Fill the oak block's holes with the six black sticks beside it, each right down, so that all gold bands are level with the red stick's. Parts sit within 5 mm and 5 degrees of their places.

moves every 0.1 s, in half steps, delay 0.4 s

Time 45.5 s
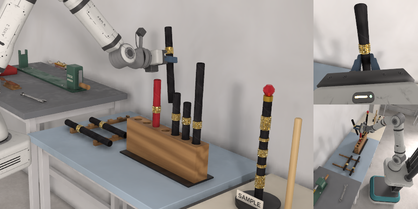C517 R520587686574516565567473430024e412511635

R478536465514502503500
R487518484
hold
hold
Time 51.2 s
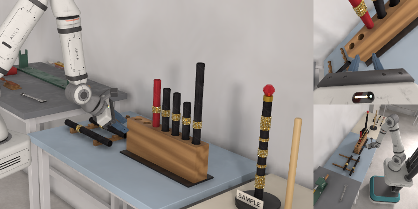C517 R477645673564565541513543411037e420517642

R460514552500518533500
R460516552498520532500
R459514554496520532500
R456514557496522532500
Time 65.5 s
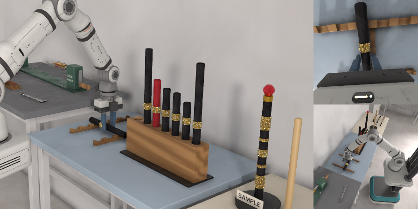C517 R457671738499600500577500564031e419543690

R500498500500500500495
hold
R500500500500500500495
R500500498
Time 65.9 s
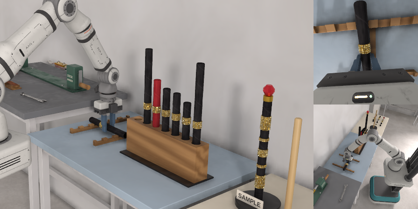C517 R457673738500600500577500564027e419543690

R500500498500500500495
hold
R500498500500500500504
hold
hold
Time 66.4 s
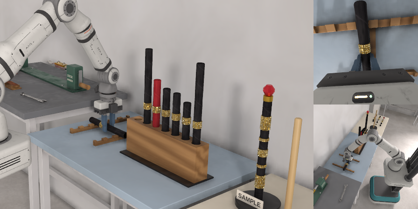C517 R457673738500600500577500564025e419543690

R500478500
R500454500
R503426497505506495500
R505410495510512492500
R508412492518518486500
R512428486521522483500
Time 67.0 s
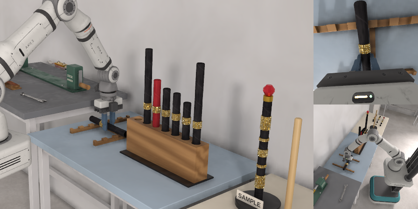C517 R457670738500600500577500564024e419542690

R514444485523526481500
R514450485525526484500
R514454485527524484500
R517456484527524484500
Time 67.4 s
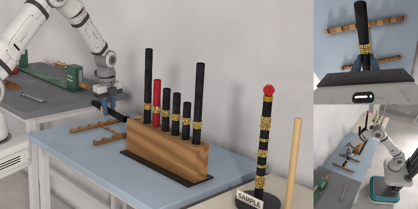C517 R459653737508599509582488555024e413530682

R518458480527524484500
R518458480529524485500
R518458480530524487500
R521456476532524490500
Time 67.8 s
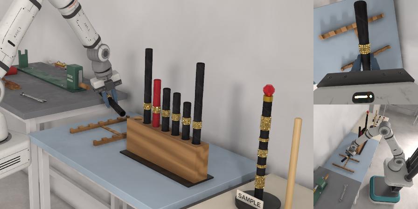C517 R462643733523594524588470536024e407521672

R521456474532522490500
R521456474534520490500
R522456472535518492500
R522456472535518492500
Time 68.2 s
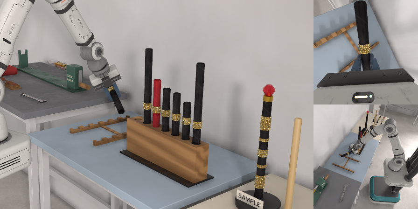C517 R466634729537585538589456512024e402514664

R522456471534518494500
R524458469534518494500
R525458467536516495500
R525460467538516495500
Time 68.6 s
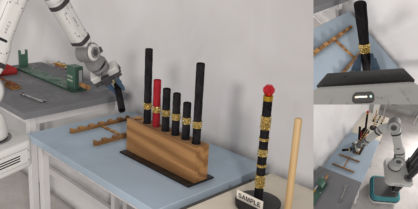C517 R470625723549571551586450487024e399510656

R525462465538516497500
R526466463536514497500
R526470461536514497500
R527472459538514497500
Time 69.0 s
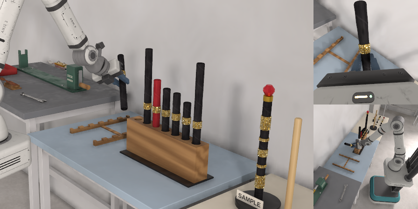C517 R475616717558554561581453464024e398508650

R527476457540514498500
R527480457538512497500
R528486456537512499500
R526492455537512499500
